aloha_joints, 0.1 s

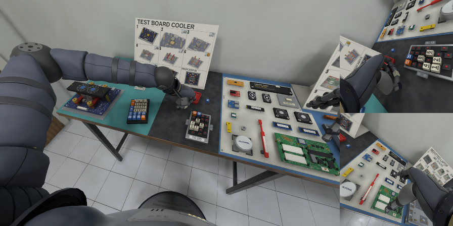R joints 83 94 -60 135 -102 83 -129, 400 -370 1038, 1 0 -100, 99 -17 1, 96, tips 15 -12 123, 21 106 124, 4 106 125, -13 107 122, -28 104 102. L joints 97 30 -107 106 67 -44 38, 524 7 882, 3 3 -100, -65 76 1, 4, tips 18 -32 106, 18 -59 108, 7 -44 66, -10 -40 59, -21 -40 53. Torso joints 630. Base. Camera 125 12 1335, 61 10 -78, 16 -99 0
[1.687, 0.522, -1.876, 1.848, 1.177, -0.775, 0.657, 0.04, 0.018, -0.032, 0.106, 0.018, -0.059, 0.108, 0.007, -0.044, 0.066, -0.010, -0.040, 0.059, -0.021, -0.040, 0.053, 1.457, 1.643, -1.049, 2.352, -1.780, 1.440, -2.254, 1.00, 0.015, -0.012, 0.123, 0.021, 0.106, 0.124, 0.004, 0.106, 0.125, -0.013, 0.107, 0.122, -0.028, 0.104, 0.102, 0.630, 0.000, 0.000, 0.000]

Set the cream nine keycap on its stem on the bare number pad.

[1.770, 0.469, -1.916, 1.974, 0.911, -0.998, 0.833, 0.00, 0.018, -0.035, 0.104, 0.019, -0.054, 0.105, 0.007, -0.044, 0.064, -0.010, -0.040, 0.058, -0.021, -0.041, 0.052, 1.457, 1.641, -1.048, 2.352, -1.781, 1.443, -2.252, 1.00, 0.015, -0.012, 0.123, 0.021, 0.106, 0.124, 0.004, 0.106, 0.125, -0.013, 0.107, 0.122, -0.028, 0.104, 0.102, 0.630, 0.000, 0.000, 0.000]
